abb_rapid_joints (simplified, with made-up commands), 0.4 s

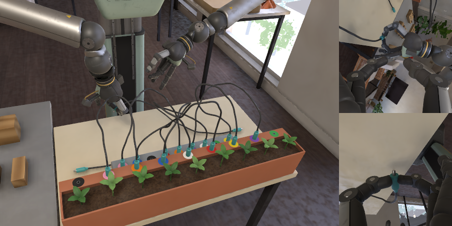R joints 89 43 -104 113 -69 6 -46, 421 -146 94, -17 20 -97, -90 -44 6, 6, tips 0 -14 128, 23 78 145, 0 10 130, -23 82 144. L joints 87 58 -121 138 0 -12 -97, 395 -11 212, 26 -86 -43, 38 -32 87, 27, tips 0 23 145, 23 -103 129, 0 -21 147, -23 -102 129. Torso joints 744. Base. Camera 1162 -278 711, -70 32 -64, 36 93 7
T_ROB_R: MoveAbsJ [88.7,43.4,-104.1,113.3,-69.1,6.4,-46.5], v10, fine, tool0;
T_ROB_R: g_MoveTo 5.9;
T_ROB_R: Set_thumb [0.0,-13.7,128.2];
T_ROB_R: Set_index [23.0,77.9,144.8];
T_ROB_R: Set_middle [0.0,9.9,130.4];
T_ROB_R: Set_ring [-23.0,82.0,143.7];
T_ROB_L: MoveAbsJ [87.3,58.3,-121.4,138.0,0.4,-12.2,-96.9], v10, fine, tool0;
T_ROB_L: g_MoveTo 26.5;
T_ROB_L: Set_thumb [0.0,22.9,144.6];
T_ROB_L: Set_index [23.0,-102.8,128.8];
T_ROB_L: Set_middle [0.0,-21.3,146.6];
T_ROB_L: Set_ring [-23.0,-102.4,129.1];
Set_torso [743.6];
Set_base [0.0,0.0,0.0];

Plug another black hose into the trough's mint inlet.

T_ROB_R: MoveAbsJ [91.5,39.0,-101.6,109.2,-69.9,19.1,-59.2], v150, fine, tool0;
T_ROB_R: g_MoveTo 0.0;
T_ROB_R: Set_thumb [0.0,2.6,117.0];
T_ROB_R: Set_middle [0.0,-17.2,109.1];
T_ROB_R: Set_ring [-23.0,81.6,143.8];
T_ROB_L: MoveAbsJ [84.8,54.7,-120.9,135.7,2.2,-13.8,-97.7], v60, fine, tool0;
T_ROB_L: g_MoveTo 26.2;
T_ROB_L: Set_thumb [0.0,23.0,144.5];
T_ROB_L: Set_middle [0.0,-21.4,146.5];
T_ROB_L: Set_ring [-23.0,-102.3,129.6];
Set_base [0.1,-0.1,0.0];
